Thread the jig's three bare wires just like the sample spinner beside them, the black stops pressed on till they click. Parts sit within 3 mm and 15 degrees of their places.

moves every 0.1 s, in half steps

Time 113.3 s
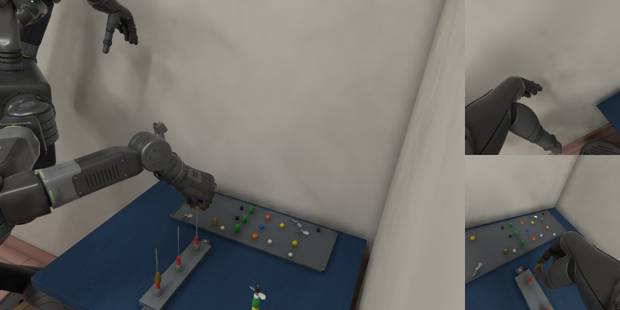C527 R488635441496595530599500514002t515535624i516560625m507545564r490542557l478541552e402598379 L427559521495599509455506411096t515512623i521394624m504394625r487393622l472396602e368524555

R501530502e496506499
R501544502e496506499
R501560504e495502497
R501572504t502508498i501493498
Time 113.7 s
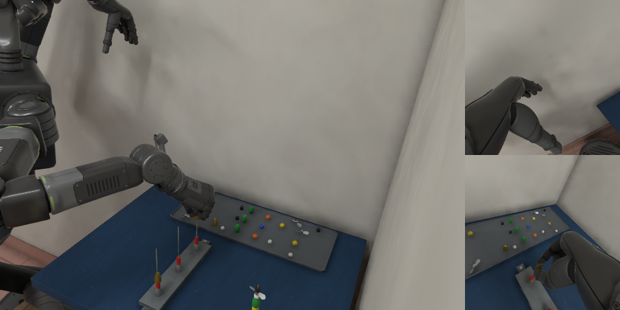C527 R488644441495595530599500514002t515535624i516559625m507545564r490542557l478541552e401599379 L427559521495599509455506411096t515512623i521394624m504394625r487393622l472396602e368524555

R499562504
R499544502
R501524504
R501516504
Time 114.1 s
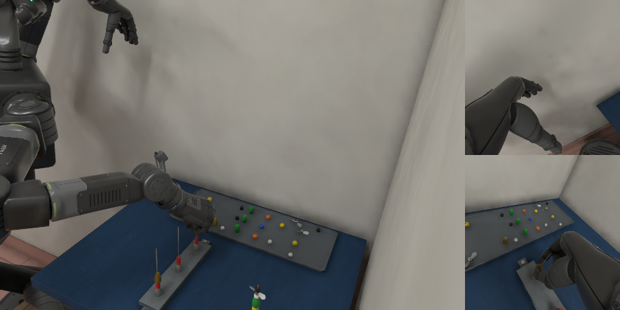C527 R488653441495595530599500514001t515536625i516560626m507545564r490542557l478541552e402598379 L427559521495599509455506411096t515512623i521394624m504394625r487393622l472396602e368523555

R501510502
hold
hold
hold
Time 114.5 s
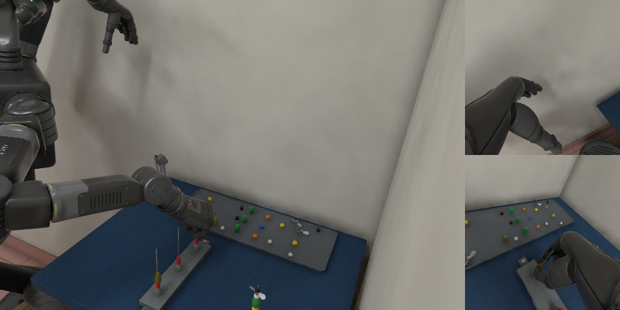C527 R488655441496595530599500514001t516536625i516560626m507545564r490542557l478541552e402598379 L427559521495599509455506411096t515512623i521394624m504394625r487393622l472396602e368523555

R501496504t501504499i501496499
R501494504t500501500i500500501
Rt500499500i500501500
R501492502t500498500i500502500e496508499
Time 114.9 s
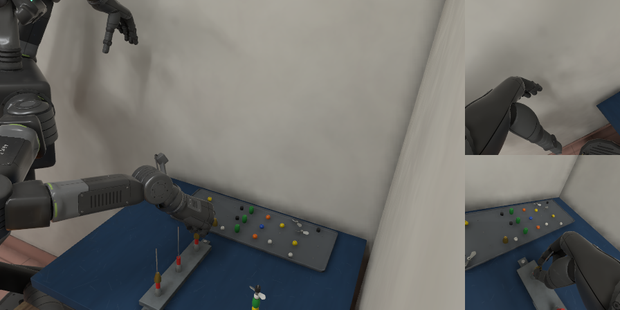C527 R488655441496595530599500514001t516536625i516560626m507545564r490542557l478541552e402598379 L427559521495599509455506411096t515512623i521394624m504394625r487393622l472396602e368523555

R501482502t499493500i499506499m500499503r500500502l500499502
R499466502t499489500i499510500m500498504l501498503
R499444504i499508500m500497505r500499506l501498503
R499426502t500494500m499500506r500499504l501498503
